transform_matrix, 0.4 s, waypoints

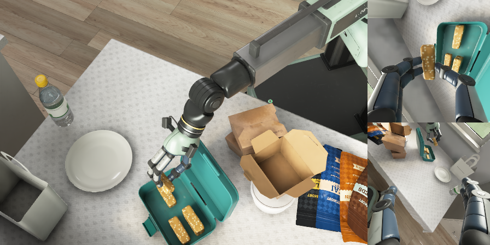R 638 -49 323, 23 79 -57, 91 4 42, 126, tips 0 -75 146, 12 74 147, -12 74 147. L 748 465 177, 55 31 -77, -78 -14 -61, 21, tips 0 19 145, 12 -20 146, -12 -17 145. Camera 746 887 1134, -8 -50 -86, -96 26 -7
right matrix: -0.354 0.906 0.231 0.638 0.610 0.037 0.792 -0.049 0.709 0.421 -0.566 0.323; gripper: 0.126; thumb: 0.000 -0.075 0.146; index: 0.012 0.074 0.147; middle: -0.012 0.074 0.147
left matrix: 0.300 -0.779 0.551 0.748 -0.939 -0.140 0.313 0.465 -0.167 -0.611 -0.774 0.177; gripper: 0.021; thumb: 0.000 0.019 0.145; index: 0.012 -0.020 0.146; middle: -0.012 -0.017 0.145

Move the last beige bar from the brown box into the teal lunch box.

right matrix: -0.354 0.906 0.231 0.638 0.609 0.036 0.792 -0.049 0.710 0.421 -0.565 0.323
left matrix: 0.189 -0.887 0.420 0.743 -0.965 -0.088 0.247 0.443 -0.182 -0.452 -0.873 0.129; gripper: 0.006; thumb: 0.000 0.009 0.141; index: 0.012 -0.010 0.143; middle: -0.012 -0.010 0.143
